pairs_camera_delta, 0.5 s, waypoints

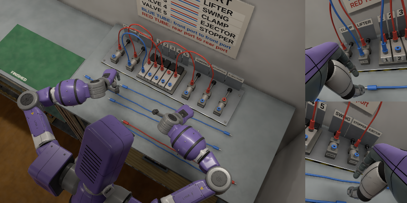R 138 70 1486, 4 30 95, 74 -65 17, 11, tips 15 28 124, 15 65 126, 6 43 74, -10 40 66. L -171 -95 1575, 25 30 92, -6 95 -29, 11, tips 15 -28 125, 15 -65 125, 6 -43 74, -10 -40 66. Base. Camera 1482, -3 -44 -90

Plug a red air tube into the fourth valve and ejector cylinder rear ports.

R: position x=+111 y=+132 z=-56 rotation rx=-20.1 ry=+13.7 rz=-14.5 grip=-1 thumb thumb_x=+0 thumb_y=+0 thumb_z=+0 index index_x=+0 index_y=+0 index_z=+0 middle middle_x=+0 middle_y=+0 middle_z=+0 ring ring_x=+0 ring_y=+0 ring_z=+0 | L: position x=+23 y=+92 z=-32 rotation rx=+4.9 ry=-22.4 rz=+23.9 grip=-1 thumb thumb_x=-1 thumb_y=+0 thumb_z=+0 index index_x=-1 index_y=-1 index_z=+0 middle middle_x=+0 middle_y=+0 middle_z=+0 ring ring_x=+0 ring_y=+0 ring_z=-1 | base forward=+0 left=+0 turn_left=+0.0
